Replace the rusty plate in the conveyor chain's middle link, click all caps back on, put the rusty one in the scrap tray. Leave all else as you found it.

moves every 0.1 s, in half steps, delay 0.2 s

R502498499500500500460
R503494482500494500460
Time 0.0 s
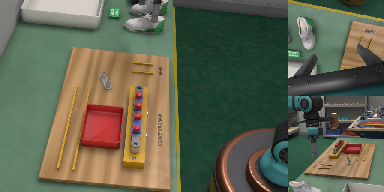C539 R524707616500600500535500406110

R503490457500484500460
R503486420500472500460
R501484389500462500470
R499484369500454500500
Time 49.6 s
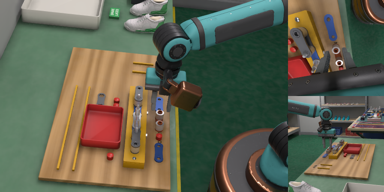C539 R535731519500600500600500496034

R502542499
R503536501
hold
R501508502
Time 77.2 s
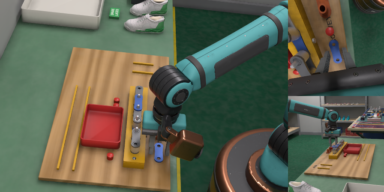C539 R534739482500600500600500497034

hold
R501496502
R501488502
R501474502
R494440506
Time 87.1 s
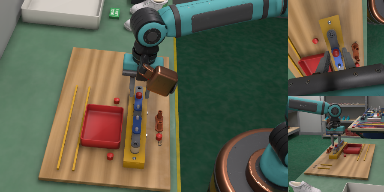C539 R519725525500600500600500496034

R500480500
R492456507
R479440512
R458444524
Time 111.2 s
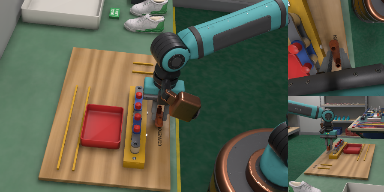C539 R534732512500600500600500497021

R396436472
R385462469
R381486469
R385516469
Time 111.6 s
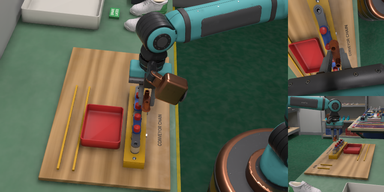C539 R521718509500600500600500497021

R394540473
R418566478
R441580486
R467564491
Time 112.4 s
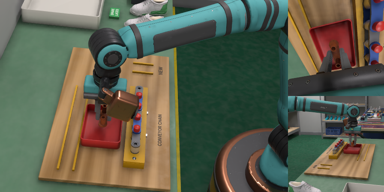C539 R494729502500600500600500497021

R501526502
R501550502
R501558502500502500500
R502542499
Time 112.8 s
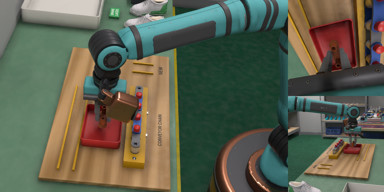C539 R494731502500600500600500497021

R503520501
hold
hold
hold
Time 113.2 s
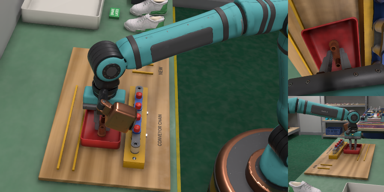C539 R494739502500600500600500496021

R502496499500500500513
hold
hold
hold
R501494502
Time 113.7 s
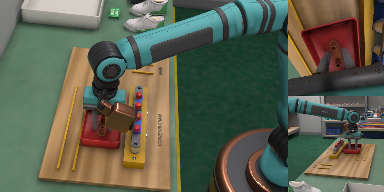C539 R494738502500600500600500496034

R501474502
R503448501
R505416501
R512394505
R521382509
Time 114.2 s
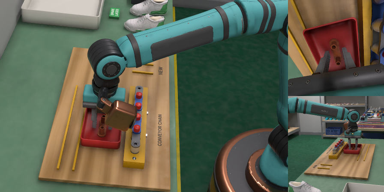C539 R494736502500600500600500496034

R532384512
R537402513
R536424511
R526454508
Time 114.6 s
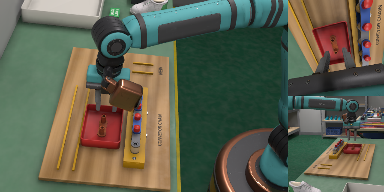C539 R496718503500600500600500496034

R515476505
hold
hold
hold
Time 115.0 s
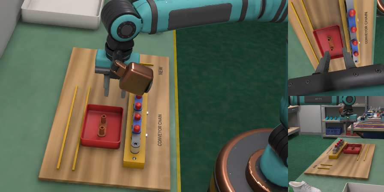C539 R501709504500600500600500496034

hold
hold
hold
hold
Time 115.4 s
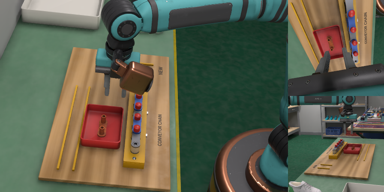C539 R501708504500600500600500496034

hold
hold
hold
hold
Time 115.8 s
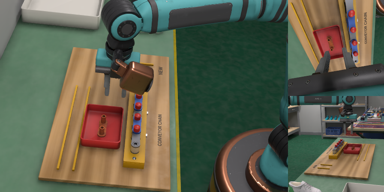C539 R501708504500600500600500496034

done
